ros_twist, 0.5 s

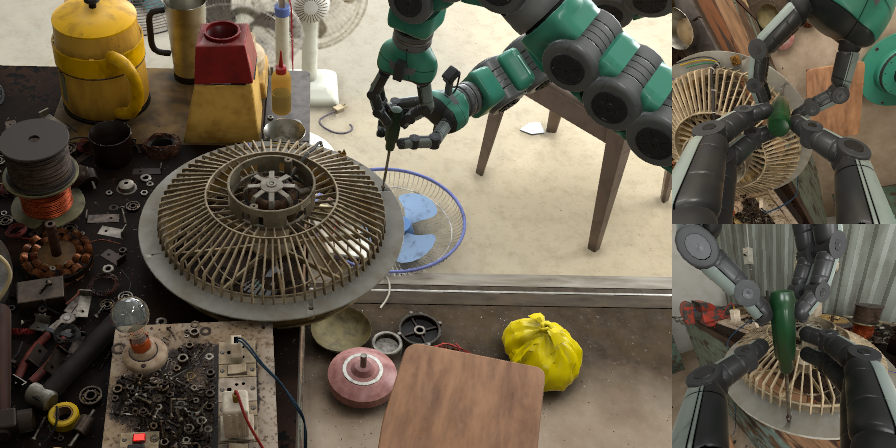R 772 -59 184, 50 86 1, 86 -50 7, 31, tips 0 -24 146, 12 23 147, -12 24 146. L 768 -50 225, 9 -4 -100, -99 8 -10, 11, tips 0 13 144, 12 -18 146, -12 -12 145. Camera 435 1195 1163, 24 -70 -67, -94 -35 3

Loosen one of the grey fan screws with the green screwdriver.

right_twist: {linear: {x: 0.000, y: 0.000, z: 0.002}, angular: {x: 0.00, y: 0.00, z: 0.00}}
right_gripper: {position: 0.031}
right_thumb: {thumb_x: 0.000, thumb_y: 0.000, thumb_z: 0.000}
right_index: {index_x: 0.000, index_y: 0.000, index_z: 0.000}
right_middle: {middle_x: 0.000, middle_y: 0.000, middle_z: 0.000}
left_twist: {linear: {x: 0.002, y: -0.010, z: 0.001}, angular: {x: -0.15, y: 0.05, z: 2.12}}
left_gripper: {position: 0.000}
left_thumb: {thumb_x: 0.000, thumb_y: 0.000, thumb_z: 0.000}
left_index: {index_x: 0.000, index_y: 0.000, index_z: 0.000}
left_middle: {middle_x: 0.000, middle_y: 0.000, middle_z: 0.000}
